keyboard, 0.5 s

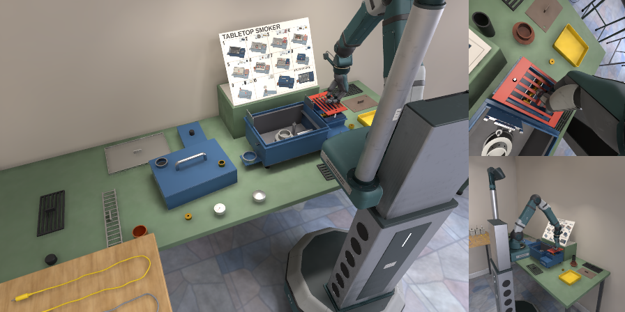R 382 774 1138, -57 78 -25, 79 60 9, 0, tips 39 60 114, 21 48 123, 5 41 112. Base. Camera 960, -2 69 72, 100 3 0

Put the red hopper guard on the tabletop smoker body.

> f23
